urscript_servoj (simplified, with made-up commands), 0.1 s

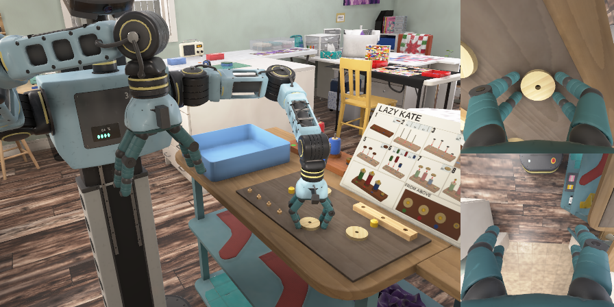R joints 120 13 -101 68 118 -97 -36, 508 -44 1154, 0 0 -100, 0 100 0, 112, tips 19 -66 131, 19 66 131, -19 66 131, -19 -66 131. L joints 81 81 -104 106 82 -69 79, 407 402 842, 0 0 -100, -61 -79 0, 52, tips 19 34 131, 19 -34 131, -19 -34 131, -19 34 131. Torso joints 703. Base. Camera 1049 -229 1408, -80 48 -37, 53 85 -5
right: servoj([2.0933, 0.2328, -1.7644, 1.1931, 2.0652, -1.7005, -0.6276])
right: rq_move(0)
right: set_thumb([0.019, -0.066, 0.131])
right: set_index([0.019, 0.066, 0.131])
right: set_middle([-0.019, 0.066, 0.131])
right: set_ring([-0.019, -0.066, 0.131])
left: servoj([1.4220, 1.4115, -1.8077, 1.8458, 1.4372, -1.2087, 1.3733])
left: rq_move(135)
left: set_thumb([0.019, 0.034, 0.131])
left: set_index([0.019, -0.034, 0.131])
left: set_middle([-0.019, -0.034, 0.131])
left: set_ring([-0.019, 0.034, 0.131])
set_torso([0.703])
set_base([0.000, 0.000, 0.0000])

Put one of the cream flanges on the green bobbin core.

right: servoj([2.0925, 0.2288, -1.7645, 1.1872, 2.0653, -1.7020, -0.6297])
left: servoj([1.4214, 1.4103, -1.8115, 1.8440, 1.4347, -1.2049, 1.3736])
left: rq_move(158)
left: set_thumb([0.019, 0.029, 0.131])
left: set_index([0.019, -0.029, 0.131])
left: set_middle([-0.019, -0.029, 0.131])
left: set_ring([-0.019, 0.029, 0.131])
set_base([0.000, 0.000, -0.0003])
